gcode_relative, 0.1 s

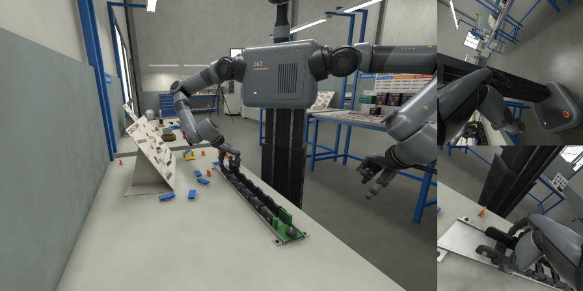R 170 -176 45, -2 -3 -100, -63 78 -1, 35, tips 17 10 124, 26 77 124, 6 45 63, -14 43 56. L 237 329 93, -3 -42 -91, 98 15 -10, 54, tips 17 1 123, 28 -94 125, 6 -44 75, -13 -40 66. Base. Camera 992 230 410, -84 -47 -27, -48 87 -3

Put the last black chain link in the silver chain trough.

T1 G91 G1 X1.2 Y-0.5 Z0.8 A-0.8 B-0.9 C0.0 S19.9
T2 G91 G1 X0.0 Y0.0 Z0.0 A0.0 B0.0 C0.0 S54.3
